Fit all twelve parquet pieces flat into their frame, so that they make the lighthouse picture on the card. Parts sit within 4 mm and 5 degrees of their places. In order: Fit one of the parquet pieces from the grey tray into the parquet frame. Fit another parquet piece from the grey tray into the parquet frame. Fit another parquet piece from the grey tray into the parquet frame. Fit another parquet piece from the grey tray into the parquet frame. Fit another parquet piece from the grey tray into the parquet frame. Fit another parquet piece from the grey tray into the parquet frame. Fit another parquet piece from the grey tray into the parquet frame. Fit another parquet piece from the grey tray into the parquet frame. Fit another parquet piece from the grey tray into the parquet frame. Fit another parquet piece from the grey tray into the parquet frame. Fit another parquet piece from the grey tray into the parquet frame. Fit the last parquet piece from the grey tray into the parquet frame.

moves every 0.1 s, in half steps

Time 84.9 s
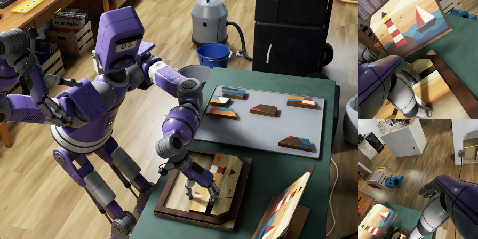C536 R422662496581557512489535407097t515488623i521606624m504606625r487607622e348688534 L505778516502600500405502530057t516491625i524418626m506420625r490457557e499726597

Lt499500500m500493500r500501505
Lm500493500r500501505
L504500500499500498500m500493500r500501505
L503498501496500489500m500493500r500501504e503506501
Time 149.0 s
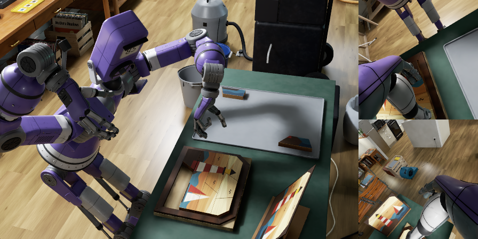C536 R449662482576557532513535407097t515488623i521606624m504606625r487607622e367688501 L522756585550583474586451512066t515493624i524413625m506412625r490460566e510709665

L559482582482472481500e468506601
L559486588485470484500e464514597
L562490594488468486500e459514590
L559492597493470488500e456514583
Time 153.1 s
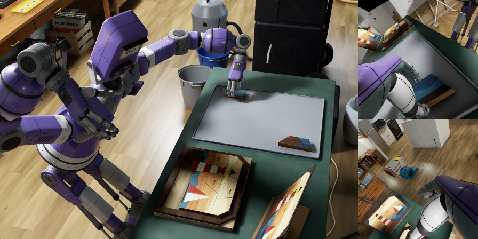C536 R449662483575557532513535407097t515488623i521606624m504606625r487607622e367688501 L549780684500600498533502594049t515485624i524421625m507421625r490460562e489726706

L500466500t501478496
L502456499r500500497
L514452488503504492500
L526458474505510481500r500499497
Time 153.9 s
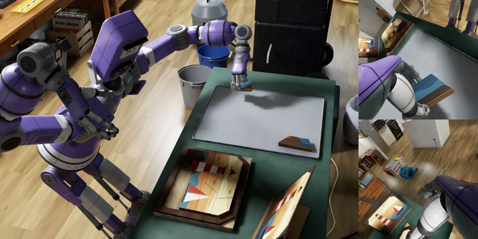C536 R449662483575557532513535407097t515488623i521606624m504606625r487607622e367688501 L557763671527596504543485589049t515486624i523422625m506422625r490458557e489721706

L503468417504516466500e489488509
L497470408502518467500t500478496r500499499e491490506
L492474400498520468500e498494501
L487478398497520471500e506492493
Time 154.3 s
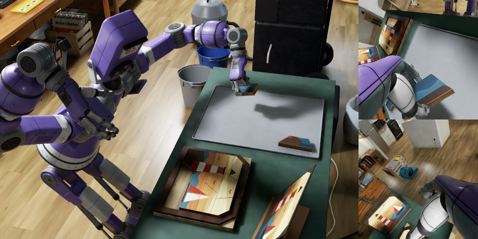C536 R449662482576557532513535407097t515488623i521606624m504606625r487607622e367688501 L557757651549587500549473583049t514486624i523422625m506422625r490457556e487719707

L481480393495520476500
L477482395494520481500
L478484397493520483500
L476488398493520488500
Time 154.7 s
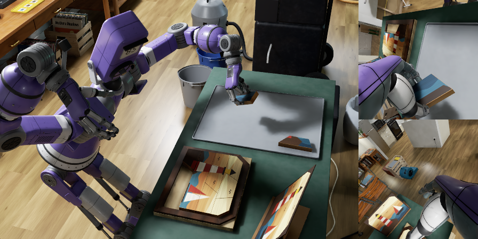C536 R449662483575557532513535407097t515488623i521606624m504606625r487607622e367688501 L553753628560579489556468576049t514486624i523422625m506422625r490457556e491718703

L472492399493520492500e530488466
L470492398491520495500e532486461
L468492399493520499500e534488456
L464496396493522503500e537490448
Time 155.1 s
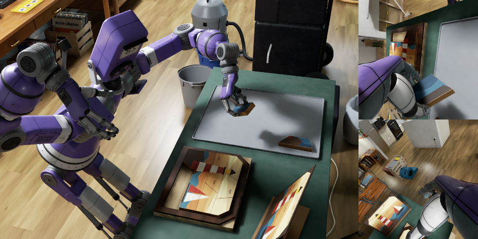C536 R449662483576557532513535407097t515488623i521606624m504606625r487607622e367688501 L547752606559577477566470569049t514486624i523422625m506422625r490457556e498716695

L465498398495522504500
L465500402497520508500
L460500400500520511500
L458502402503520514500e536494419
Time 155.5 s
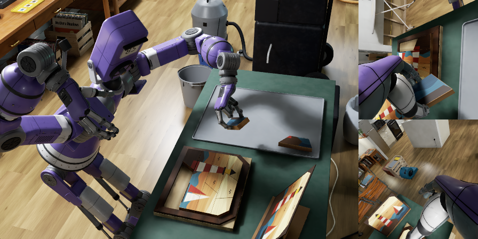C536 R449662483575557532513535407097t515488623i521606624m504606625r487607622e367688501 L539752585550580468577475558049t514486624i523422625m506422625r490457556e506714681

L453504400505520517500e534488407
L452508403507520519500e529490400
L452512407513520521500e524500393
L447514407516520524500e519504380
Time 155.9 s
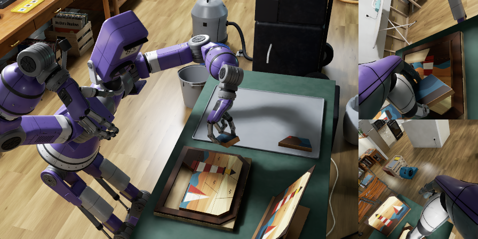C536 R449662483575557532513535407097t515488623i521606624m504606625r487607622e367688501 L528754565533589468588484545049t514486624i523422625m506422625r490457556e512713660

L447518416520518522500e507502385
L446522425522518523500e500506382
L448524441524518523500e491508392
L447528450526516522500
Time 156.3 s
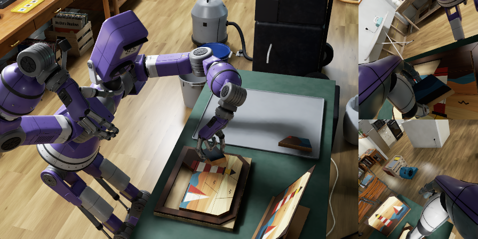C536 R449662482575557532513535407097t515488623i521606624m504606625r487607622e367688501 L516759551513597481595493530049t514486624i523422625m506422625r490457556e513714636

L448532463525514518500
L451534475525514518500
L459532489521512515500
L467526498515508509500
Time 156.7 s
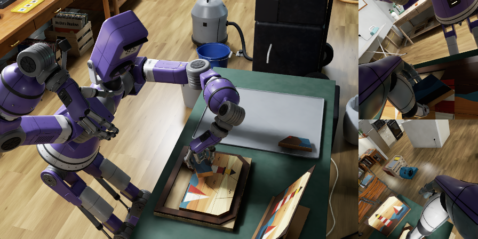C536 R449662482575557532513535407097t515488623i521606624m504606625r487607622e367688501 L506766547500600497598501521049t514486624i523422625m506422625r490457556e509718619

L481516501509504505500
L493506503
hold
L500500500
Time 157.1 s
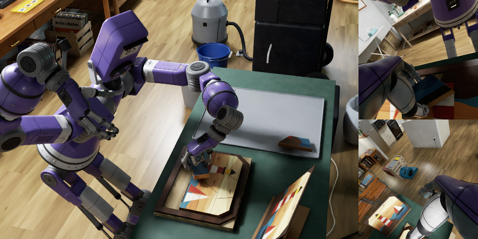C536 R449662482575557532513535407097t515488623i521606624m504606625r487607622e367688501 L504767547499600499598502520049t514486624i523422625m506422625r490457556e509720618

Lt502478496i499511499 B500500499
B501502492
B502507479
B504513464
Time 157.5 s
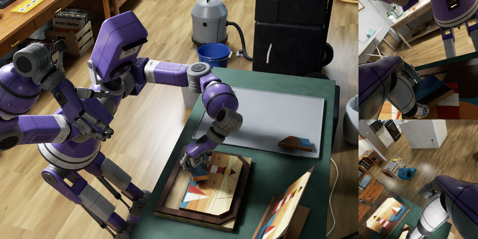C536 R445662482577557529509535407097t515488623i521606624m504606625r487607622e365688503 L503768544499600499599501516049t514486624i523422625m506422625r490457556e509720616

B507518450
B509522438
B510524431
B510526426
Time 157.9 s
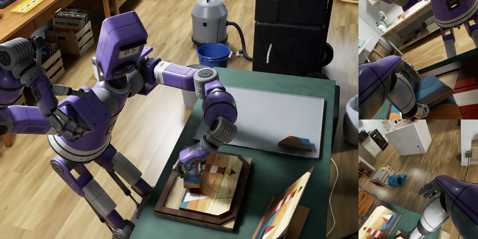C536 R428662484581557515492535407097t515488623i521606624m504606625r487607622e354688518 L496767535498600500600502498049t514486624i523422625m506422625r490457556e515720605

B510526425
B510524429
B510523433
B508520442
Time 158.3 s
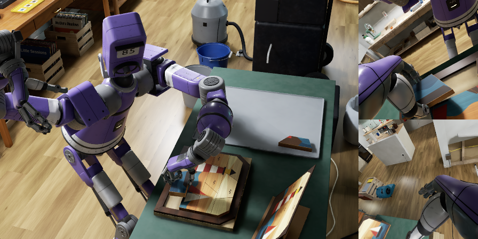C536 R410662490582557498473535410097t515488623i521606624m504606625r487607622e344688538 L487767526498600500597502478049t514486624i523422625m506422625r490457556e520720590

B506515454
B504510469
B502505485
hold
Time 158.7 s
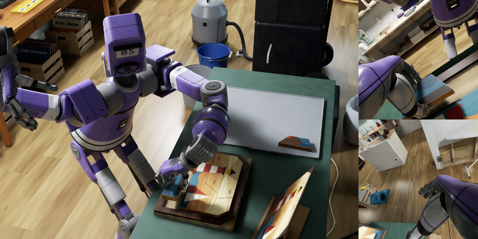C536 R403662493582557491466535413097t515488623i521606624m504606625r487607622e340688548 L483767523498600500595501470049t514486624i523422625m506422625r490457556e521720582

hold
hold
hold
hold
L496518501
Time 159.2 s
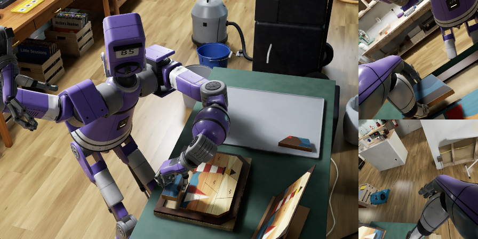C536 R403662493582557492466535413097t515488623i521606624m504606625r487607622e340688548 L483767523498600500595501470049t514486624i523422625m506422625r490457556e521720583

L494536502500498500500
L496538501
L502526499
L507514497
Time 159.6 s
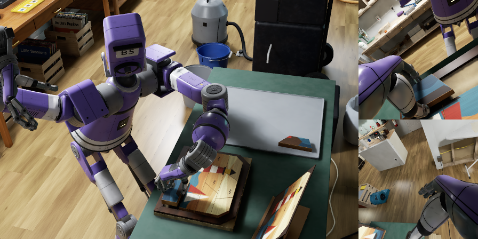C536 R403662493582557492466535413097t515488623i521606624m504606625r487607622e340688548 L482774523498600500596501471049t514486624i523422625m506422625r490457556e521724583

L509508496501500497500
L504504499498500490500
L496508501494500481500
L493510503492500475500e501474504
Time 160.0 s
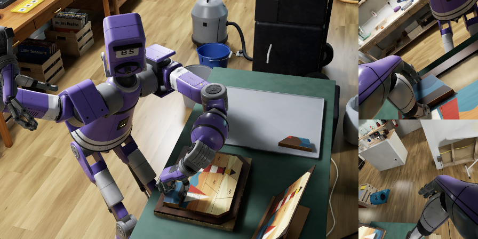C536 R403662493582557492466535413097t515488623i521606624m504606625r487607622e340688548 L483775522506600498596494471049t515486624i523422625m506422625r490457556e521723583

L493510503493500477500e499472503
L493506499494500485500
L494502496t501483498i500508499m500508499
Lt500494500i500502500m500503500
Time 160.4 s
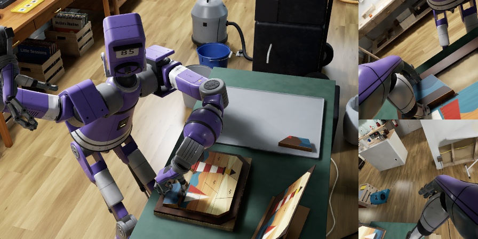C536 R403662493582557492466535413097t515488623i521606624m504606625r487607622e340688548 L482776522517598494594482472049t514486624i524422625m506422625r490457556e520718582

L499504498t500501500i499499500m500499500
L499504498i499498500m500498500
Lt500501500i499497500m500497500
Lt500501500i500496500m500497500
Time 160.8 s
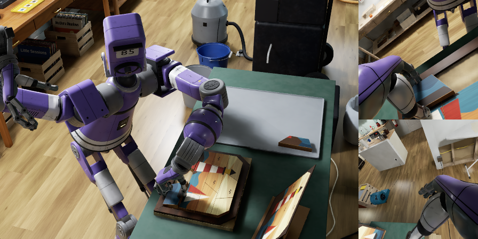C536 R403662493582557491466535413097t515488623i521606624m504606625r487607622e340688548 L482776522517598494594482472053t514489625i524422625m506421625r490457556e520719582

Lt500503500i500494500m500495500
Li499493501m500495500
Li499492501m499495500
Li499492500m499496500
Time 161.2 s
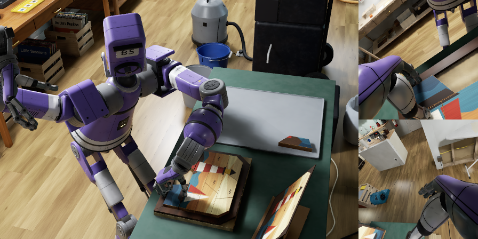C536 R403662493582557491466535413097t515488623i521606624m504606625r487607622e340688548 L482776522517598494594482472058t514492625i523421626m506416625r490457556e520719582

Li500491500
Li500491500
hold
Li500491500m501499501
Lm501501501
Li500491500
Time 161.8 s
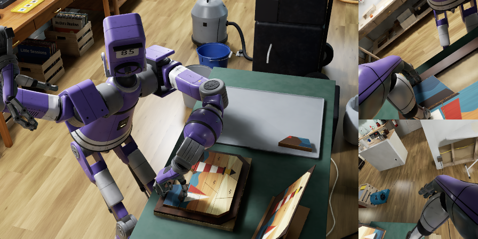C536 R403662493582557491466535413097t515488623i521606624m504606625r487607622e340688548 L482776522517598494594482472061t514492625i523416625m506415625r490457556e520719582

Lm500501500
L498504501m500501500
L498496501i501493500
L498486501t501503500i501489500m500497500r500501502
L498472501t501502500i501494500r500501505
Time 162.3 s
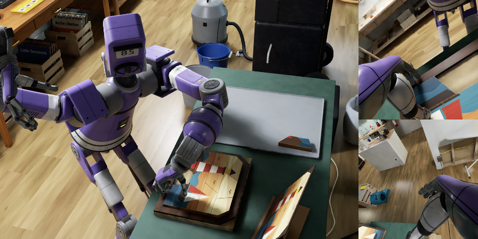C536 R403662493582557492466535413097t515488623i521606624m504606625r487607622e340688548 L482774522517598494594482472068t515493625i523407626m506414625r490458557e520718582

L502464499500498500500i500502500r500501505
L519470488489492500500i500506500r500501506
L540480477477484501500r500501505
L556486479470480499500r500501504e547486548
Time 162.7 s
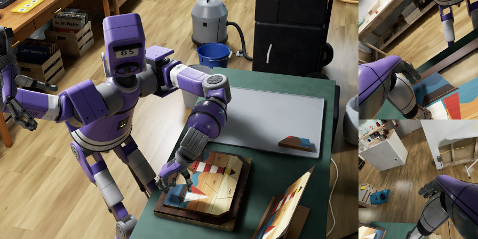C536 R403662493582557492466535413097t515488623i521606624m504606625r487607622e340688548 L487769519518597485596480481067t515494625i523412626m506413625r490459564e523715585

L566490488467478498500i500501500e556488559
L571492499467478498500e561494570
L578494507465478499500r500500501e563498580
L584494516467476498500e559500588
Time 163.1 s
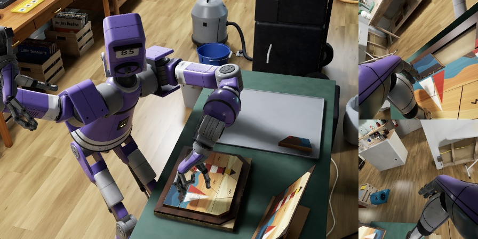C536 R403662493582557492466535413097t515488623i521606624m504606625r487607622e340688548 L503767518523591465597476502066t515494625i523412626m506413625r490460566e535714599

L591494523469476497500e554504590
L598496529470474495500e548506597
L607498535472474494500e541506602
L605500542477474496500
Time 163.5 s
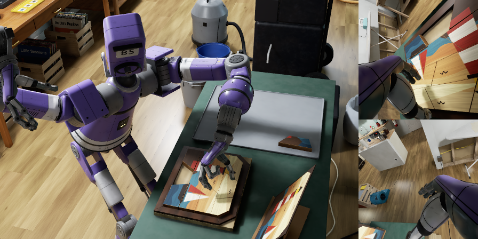C536 R403662493582557492466535413097t515488623i521606624m504606625r487607622e340688548 L524766524534581452594476526066t515494625i523412626m506413625r490460566e545715620

L603498542481474497500
L605502546486474497500
L604502549488474498500e512512577
L601500552491474499500e507508571
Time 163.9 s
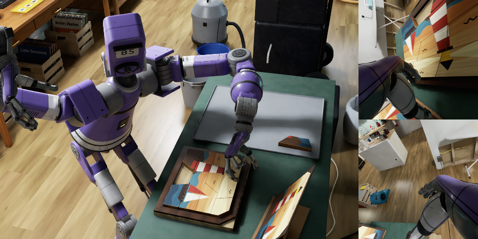C536 R403662493582557492466535413097t515488623i521606624m504606625r487607622e340688548 L546765534544576452587478545066t515494625i523412626m506413625r490460566e549718637

L602500554494474502500e503508566
L600504555498476505500e501510556
L599504557500474506500e498510548
L597502560502474510500e498508542
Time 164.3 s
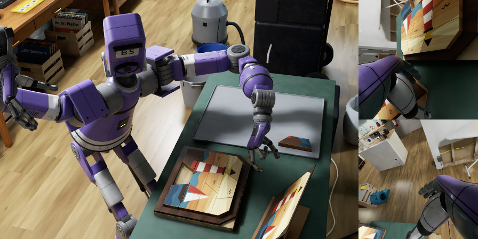C536 R403662493582557492466535413097t515488623i521606624m504606625r487607622e340688548 L568766547550577459577482561066t515494625i523412626m506413625r490460566e550720649

L596502562503474514500
L596504567507474517500
L592504567508474520500
L585504567510474524500
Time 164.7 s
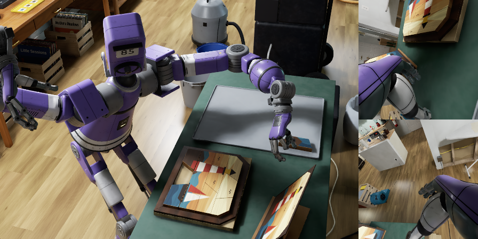C536 R403662493582557492466535413097t515488623i521606624m504606625r487607622e340688548 L587767561545585472567489574066t515494625i523412626m506413625r490460566e549722655

L576506566511474528500e503496490
L567506564511474528500
L559506560512474530500
L547508557510476530500
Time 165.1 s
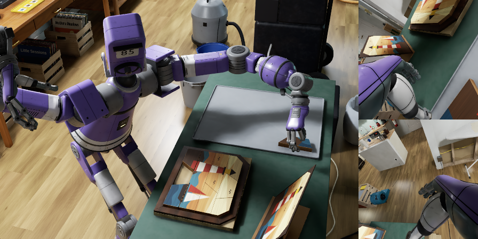C536 R403662493582557492466535413097t515488623i521606624m504606625r487607622e340688548 L600769575529595486554496584066t515494625i523412626m506413625r490460566e550722652

L537508554510478530500
L524510555511478532500
L515510552511480532500
L502512547510482526500
